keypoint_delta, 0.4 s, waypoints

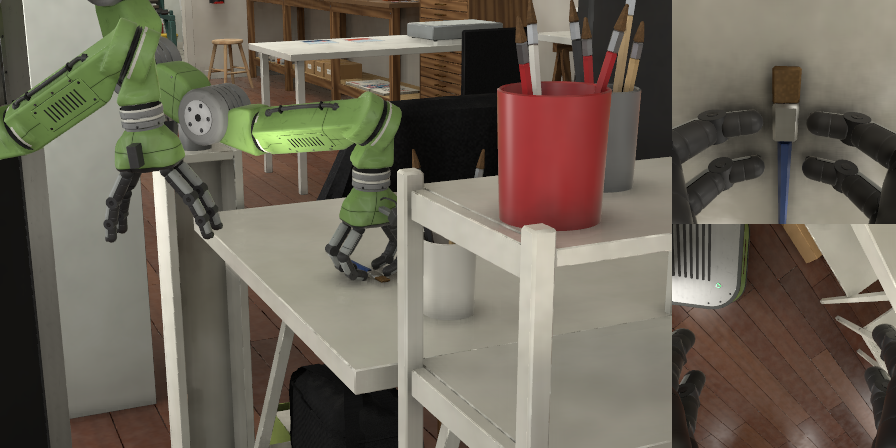R -255 380 1414, 10 99 6, 97 -8 -24, 126, tips 18 -74 147, 18 74 147, -18 74 147, -18 -74 147. L 44 509 1570, -2 100 6, -89 0 -45, 28, tips 18 22 131, 18 -22 130, -18 -22 131, -18 22 131. Camera 508, -1 26 97, 100 2 0

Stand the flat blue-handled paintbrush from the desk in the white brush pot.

R500500500500499500500499500 L500502500508499505490499496t500495500i500505500m500505500r500495500
